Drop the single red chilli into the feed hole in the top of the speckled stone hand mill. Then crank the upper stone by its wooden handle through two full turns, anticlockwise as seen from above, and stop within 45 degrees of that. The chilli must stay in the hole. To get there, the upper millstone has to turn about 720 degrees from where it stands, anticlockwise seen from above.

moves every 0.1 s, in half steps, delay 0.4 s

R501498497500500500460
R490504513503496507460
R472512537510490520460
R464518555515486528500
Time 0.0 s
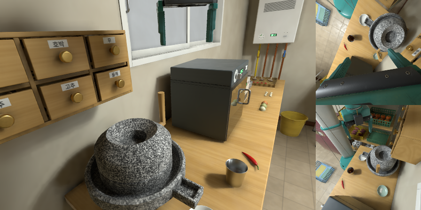C523 R516505362500600500401500486110e565448339

R463518564520486533460
R471522569520488533468
R481526576520492533500
R500534582520496533500
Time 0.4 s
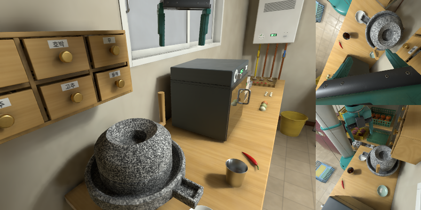C523 R512508369489599505402490480076e567452342

R518546583519500531500
R536554580518506525500
R548558572516508519500
R547552553511508513500
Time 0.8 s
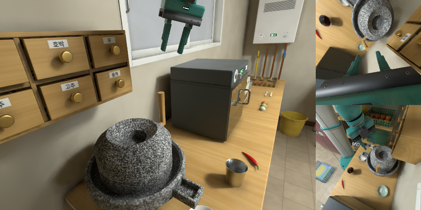C523 R508514385467593516408473472044e576464347

R538540532507506508500
R527530519506504504500
R525528514505504502500e521534498
R524526516e506554493
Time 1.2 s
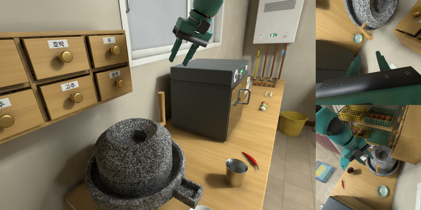C523 R515524398457586526411464472044e586475349

R525530514503504501500e496570484
R529534512504504500500e492572475
R532540511504506499500e489566472
R535540512504506499500e489558477
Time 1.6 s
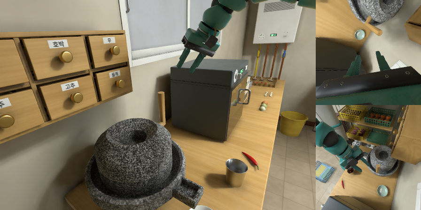C523 R522531403455584531411462474044e593485349

R539546511503506497500e490556474
R549558509502506495500e486564465
R559568507502508495500e478574459
R566576504503508492500e473580459
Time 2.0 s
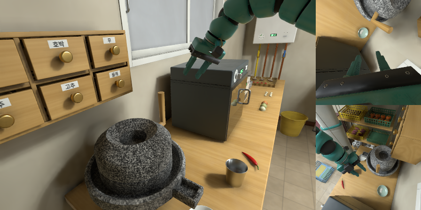C523 R529539407456583534410463476044e592499343

R573582499503508490500e480582465
R572582493502508488500e489576468
R573582488501508487500
R573578484500506485500
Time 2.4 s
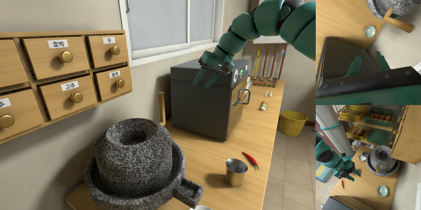C523 R539550408460584537409465479044e589509338

R573580478499506486500
R571576474499506486500
R572576470498504484500
R570572464498502484500
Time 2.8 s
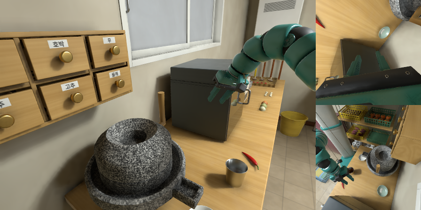C523 R557570406469587539405473484044e588527329

R573570462498502484500
R571572457495502483500
R570570455495502483500
R572568452495502483500
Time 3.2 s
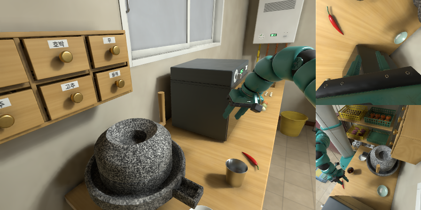C523 R572586400479590538402483487044e590538321

R564562455496500484500
R539536474497500488500
hold
hold
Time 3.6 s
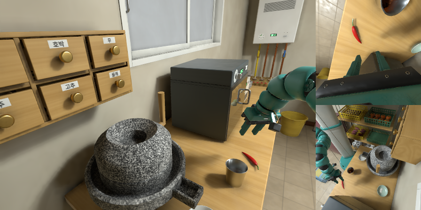C523 R587601391490593535401494489044e594548313

hold
R499500496
hold
hold
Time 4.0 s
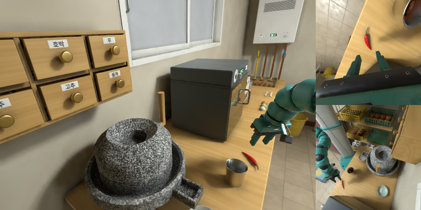C523 R593606388495594534401498489044e596551311

R497498497
R498498494
hold
hold
hold
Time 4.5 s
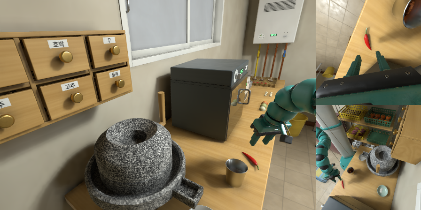C523 R592606387495594534401499489044e595552311

R499544509
R498586518
R498602518500502500500
R499586513
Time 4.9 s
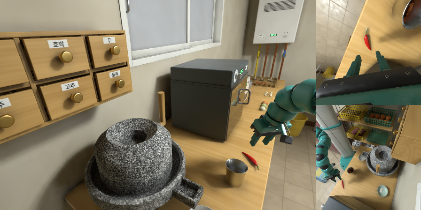C523 R592606387495594534401499489044e595552310

R498564507
R499542503
R500522500
hold
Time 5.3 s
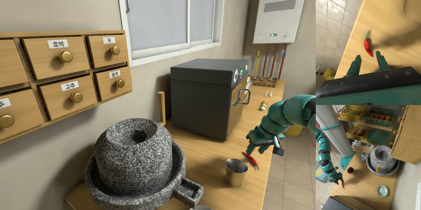C523 R592624391496594534400499490044e600559314

hold
R497498499501500502468
hold
hold
